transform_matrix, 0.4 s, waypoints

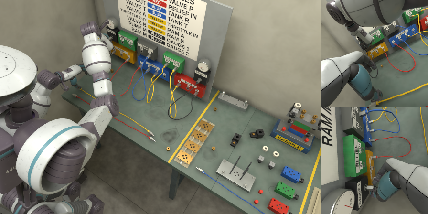R 834 333 1021, 69 55 -47, -10 -57 -82, 6, tips 20 39 153, 24 75 155, 9 55 79. L 542 301 928, 35 0 -94, -93 -9 -35, 78, tips 21 -12 153, 33 -111 155, 9 -110 154. Base. Camera -68 -651 2067, 50 32 -80, 56 -83 2
right matrix: 0.713 -0.104 0.693 0.834 -0.616 -0.565 0.549 0.333 0.335 -0.818 -0.467 1.021; gripper: 0.006; thumb: 0.020 0.039 0.153; index: 0.024 0.075 0.155; middle: 0.009 0.055 0.079
left matrix: 0.081 -0.933 0.351 0.542 -0.996 -0.087 -0.001 0.301 0.032 -0.350 -0.936 0.928; gripper: 0.078; thumb: 0.021 -0.012 0.153; index: 0.033 -0.111 0.155; middle: 0.009 -0.110 0.154
base: 0.000 0.000 0.000

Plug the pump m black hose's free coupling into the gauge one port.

right matrix: 0.815 0.011 0.580 0.766 -0.476 -0.558 0.679 0.304 0.331 -0.829 -0.450 1.037; gripper: 0.016; thumb: 0.021 0.032 0.153; index: 0.022 0.084 0.154; middle: 0.009 0.054 0.089
left matrix: 0.247 -0.880 0.405 0.560 -0.942 -0.317 -0.114 0.308 0.229 -0.353 -0.907 0.942; gripper: 0.048; thumb: 0.021 -0.026 0.153; index: 0.033 -0.093 0.155; middle: 0.009 -0.092 0.154
